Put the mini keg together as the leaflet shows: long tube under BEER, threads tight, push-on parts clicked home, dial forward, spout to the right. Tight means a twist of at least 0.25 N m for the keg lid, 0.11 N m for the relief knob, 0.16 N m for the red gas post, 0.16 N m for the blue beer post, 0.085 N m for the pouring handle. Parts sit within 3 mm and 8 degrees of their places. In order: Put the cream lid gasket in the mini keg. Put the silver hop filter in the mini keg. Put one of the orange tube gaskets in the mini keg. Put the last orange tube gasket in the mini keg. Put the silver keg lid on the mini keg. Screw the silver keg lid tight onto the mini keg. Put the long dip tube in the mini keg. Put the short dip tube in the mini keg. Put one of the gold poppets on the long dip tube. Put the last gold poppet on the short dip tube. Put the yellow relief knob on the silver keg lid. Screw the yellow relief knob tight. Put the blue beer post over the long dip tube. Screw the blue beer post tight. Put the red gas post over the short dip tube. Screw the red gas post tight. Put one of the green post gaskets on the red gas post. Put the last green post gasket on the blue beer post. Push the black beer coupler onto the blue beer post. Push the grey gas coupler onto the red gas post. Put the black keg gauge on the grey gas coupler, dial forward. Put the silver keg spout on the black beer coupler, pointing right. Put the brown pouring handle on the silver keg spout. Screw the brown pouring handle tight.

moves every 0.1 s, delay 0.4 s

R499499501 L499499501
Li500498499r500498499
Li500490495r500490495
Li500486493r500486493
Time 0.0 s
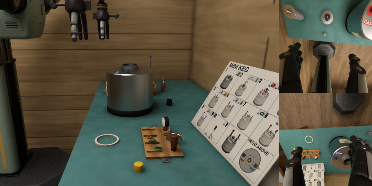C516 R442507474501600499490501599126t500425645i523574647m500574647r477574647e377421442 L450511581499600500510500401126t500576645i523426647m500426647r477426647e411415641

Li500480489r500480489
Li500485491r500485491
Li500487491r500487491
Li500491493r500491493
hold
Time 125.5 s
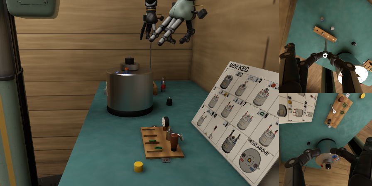C516 R537512453487598517419500442023t500479629i523602629m500519631r477603629e493423391 L519510591500600501552501414006t500512644i523413641m500488646r477419644e449417606

L497475455500495501500e507478473
L497475455499494500500e507479472
L496476456500494500500e506483473
L495476455500494500500e505481469
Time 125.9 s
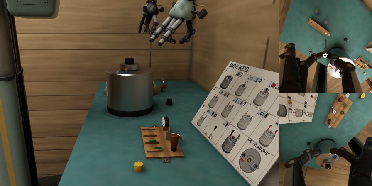C516 R537512453487598517419500442023t500479629i523602629m500519631r477603629e493422391 L518499571499600502559502419006t500512644i523413641m500488646r477419644e451407597

L492477455500494501500e505484470
L489479455500494501500e502484472
L486482455499494500500e500484473
L482485456499494500500e501489477
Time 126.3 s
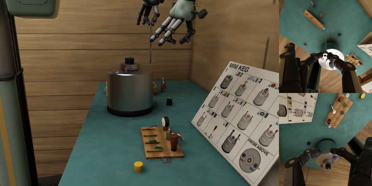C516 R537512452487598517419500442023t500479629i523602629m500519631r477603629e493423391 L517488551499600502566502425006t500512644i523413641m500488646r477419644e453397585

L478488456500495500500e503494480
L476491457500495500500e501492479
L473494458500495501500e498490478
L470496459499495501500e500493481
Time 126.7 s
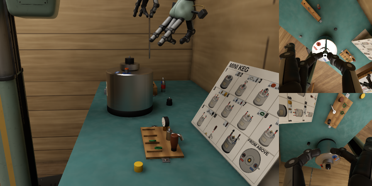C516 R537512452487598517419500442023t500479629i523602629m500519631r477603629e493423391 L511481530498600502573503432006t500512644i523413641m500488646r477419644e453391574

L469497460499494500500
L470498461500494500500
L475500469500495501500
L481503477499497501500
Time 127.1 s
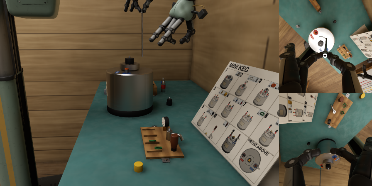C516 R537512452487598517419500442023t500479629i523602629m500519631r477603629e493422391 L502478514498600503578503437006t500512644i523413641m500488646r477419644e453386565

L488509486499498500500
L493514493
L495515498
L498512500
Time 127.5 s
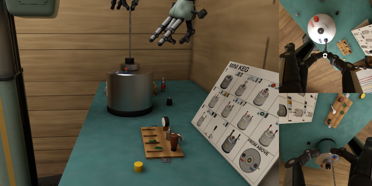C516 R537512452487598517419500442023t500479629i523602629m500519631r477603629e493422392 L490478497497600502583504444006t500512644i523413641m500488646r477419644e454387559

L498507501
L498502501
hold
hold
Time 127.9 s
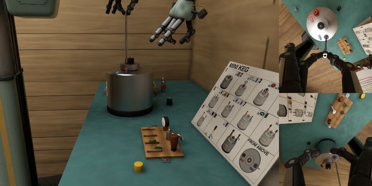C516 R537512453487598517419500442023t500479629i523602629m500519631r477603629e493422392 L488484495497600502583503445006t500512644i523413641m500488646r477419644e457390558

hold
hold
hold
L499499502
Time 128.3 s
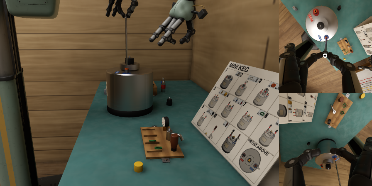C516 R537512452487598517419500442023t500479629i523602629m500519631r477603629e493422391 L488485495497600502583503444006t500512644i523413641m500488646r477419644e457391558

hold
hold
hold
hold
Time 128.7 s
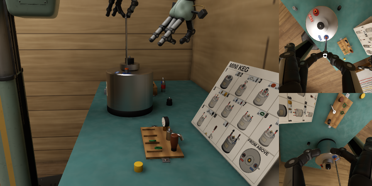C516 R537512452487598517419500442023t500479629i523602629m500519631r477603629e493422391 L488485495497600502583503444006t500512644i523413641m500488646r477419644e457391558

hold
hold
hold
hold
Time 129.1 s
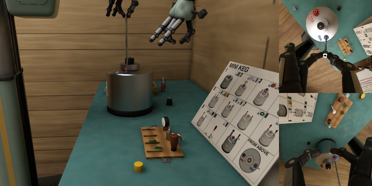C516 R537512452487598517419500442023t500479629i523602629m500519631r477603629e493422391 L488485495497600502583503444006t500512644i523413641m500488646r477419644e457391559

L498504501
L497507500
L497507500
L498507501
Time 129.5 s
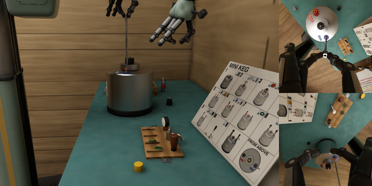C516 R537512452487598517419500442023t500479629i523602629m500519631r477603629e493422391 L488485495497600502583503444006t500512644i523413641m500488646r477419644e457391559

L499506501
L499505501
hold
L498500501
